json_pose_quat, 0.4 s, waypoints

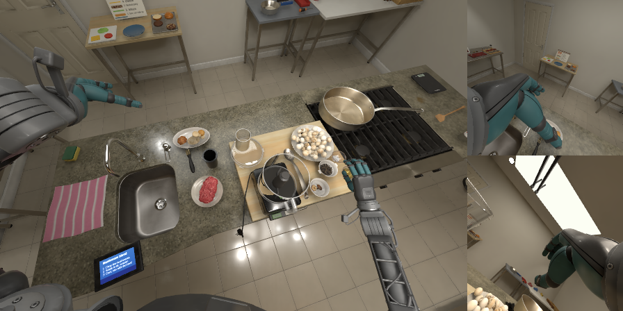R 512 -408 1249, 88 12 -46, 41 29 86, 46, tips 15 16 125, 21 77 125, 4 78 125, -13 78 122. L 473 344 1552, 62 -31 -72, -39 -92 5, 96, tips 15 12 123, 21 -106 124, 4 -106 125, -13 -107 122. Base. Camera 219 10 1850, 41 7 -91, 17 -99 0
{"right": {"position": [0.512, -0.408, 1.249], "rotation": [0.383, 0.482, 0.707, 0.349], "gripper": 0.046, "thumb": [0.015, 0.016, 0.125], "index": [0.021, 0.077, 0.125], "middle": [0.004, 0.078, 0.125], "ring": [-0.013, 0.078, 0.122]}, "left": {"position": [0.473, 0.344, 1.552], "rotation": [0.099, 0.910, -0.177, 0.362], "gripper": 0.096, "thumb": [0.015, 0.012, 0.123], "index": [0.021, -0.106, 0.124], "middle": [0.004, -0.106, 0.125], "ring": [-0.013, -0.107, 0.122]}, "base": [0.000, 0.000, 0.000]}

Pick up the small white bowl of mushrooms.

{"right": {"position": [0.489, -0.419, 1.179], "rotation": [0.236, 0.346, 0.845, 0.331], "index": [0.021, 0.077, 0.126]}}
